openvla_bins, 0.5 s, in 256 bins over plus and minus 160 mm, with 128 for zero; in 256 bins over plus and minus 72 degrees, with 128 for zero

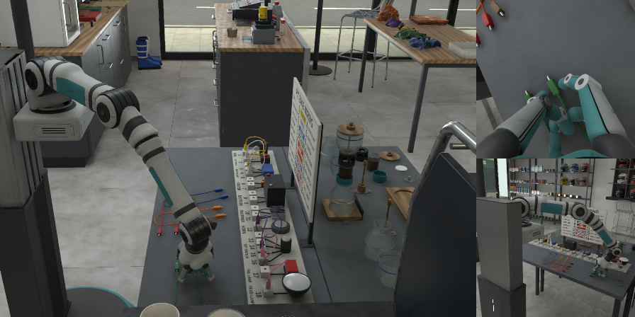R -133 333 1602, -7 56 82, 9 83 -56, 38, tips 0 28 100, 20 -6 146, 16 21 108, -16 21 108, -19 -6 146. Base. Camera 1022, 2 -90 -44

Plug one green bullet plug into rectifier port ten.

128 131 130 128 128 128 62 128 128 128 122 130 127 128 128 128 128 128 128 134 130 127 128 128 128
